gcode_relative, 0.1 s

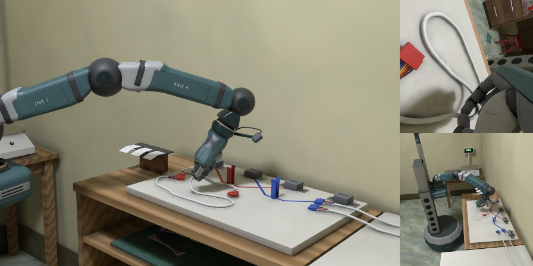R 419 -441 52, 31 40 -86, -95 17 -26, 0, tips 18 36 107, 19 51 109, 7 45 62. Base. Camera -754 -1106 505, 84 48 -24, 50 -86 2

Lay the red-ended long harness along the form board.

G91 G1 X0.3 Y2.5 Z-8.2 A0.4 B0.5 C0.0 S0.0
